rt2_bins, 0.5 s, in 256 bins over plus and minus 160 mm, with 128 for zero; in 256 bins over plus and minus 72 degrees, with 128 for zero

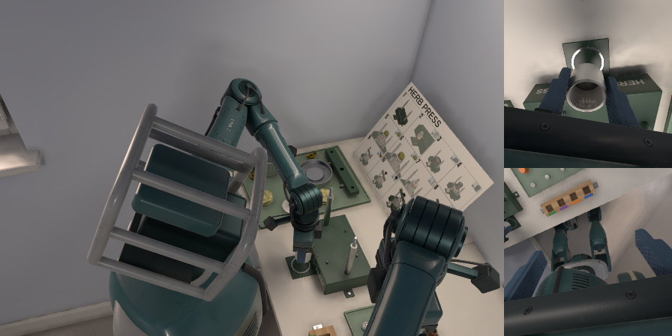R 326 -132 512, 0 0 -100, 0 -100 0, 110. L 281 279 75, 1 0 -100, 16 99 0, 42. Base. Camera 121 -436 1151, 3 69 -73, 100 -6 -1

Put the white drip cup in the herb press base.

0 128 128 128 128 128 128 0 130 128 105 128 128 128 185 128 128 128
